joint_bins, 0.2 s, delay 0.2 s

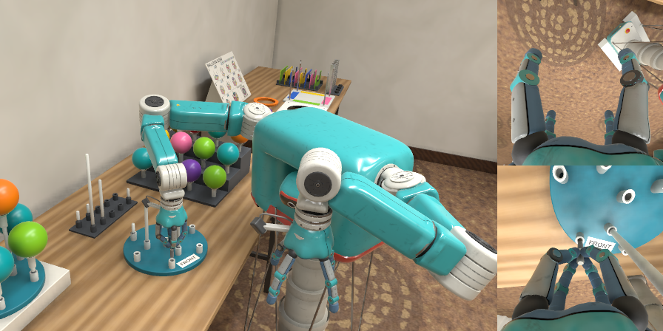R joints 83 56 -86 116 -93 75 97, 403 -187 838, 0 0 -100, -94 35 1, 5, tips 0 -9 123, 10 0 124, 0 9 123, -8 0 124. L joints 80 71 -42 100 -78 116 -39, 439 331 1083, 0 0 -100, 0 -100 0, 126, tips 0 73 123, 73 0 123, 0 -73 123, -73 0 123. Torso joints 384. Base. Camera 934 735 1602, -59 -68 -43, -78 62 7

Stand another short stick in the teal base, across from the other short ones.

126 127 127 127 125 126 128 0 128 128 128 128 128 128 128 128 128 128 128 128 128 128 128 128 128 128 128 255 128 128 128 128 128 128 128 128 128 128 128 128 128 128 128 128
